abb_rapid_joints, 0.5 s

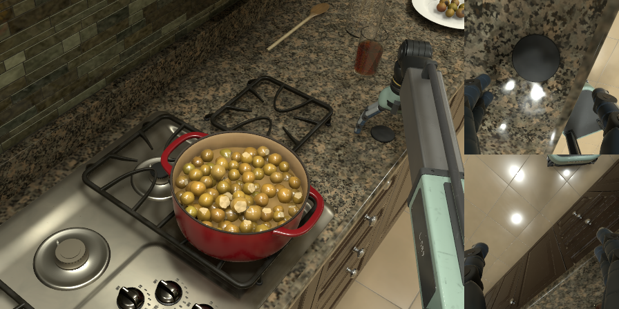R joints 14 109 152 0 -109 -104, 573 -304 225, 0 0 -100, 0 100 0, 126, tips 0 -75 146, 12 74 147, -12 74 147. L joints -15 90 274 -1 -89 72, 725 -9 31, 2 1 -100, -54 -84 -2, 123, tips 0 71 146, 12 -69 147, -12 -68 147. Torso joints 685. Camera -240 567 981, 69 -14 -71, -14 -99 5
T_ROB_R: MoveAbsJ [14.3,109.4,151.9,0.0,-109.4,-104.4], vmax, fine, tool0;
T_ROB_R: g_MoveTo 126.1;
T_ROB_R: Set_thumb [0.0,-74.9,145.6];
T_ROB_R: Set_index [11.5,73.6,146.7];
T_ROB_R: Set_middle [-11.5,73.6,146.7];
T_ROB_L: MoveAbsJ [-15.1,89.7,274.4,-0.7,-88.9,72.4], vmax, fine, tool0;
T_ROB_L: g_MoveTo 122.8;
T_ROB_L: Set_thumb [0.0,71.5,145.9];
T_ROB_L: Set_index [11.5,-68.8,147.3];
T_ROB_L: Set_middle [-11.5,-68.2,147.3];
Set_torso [685.2];

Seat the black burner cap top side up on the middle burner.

T_ROB_L: MoveAbsJ [-15.0,89.9,274.0,-0.5,-89.0,56.0], vmax, fine, tool0;
T_ROB_L: g_MoveTo 126.1;
T_ROB_L: Set_thumb [0.0,75.5,145.1];
T_ROB_L: Set_index [11.5,-74.3,146.6];
T_ROB_L: Set_middle [-11.5,-74.3,146.7];
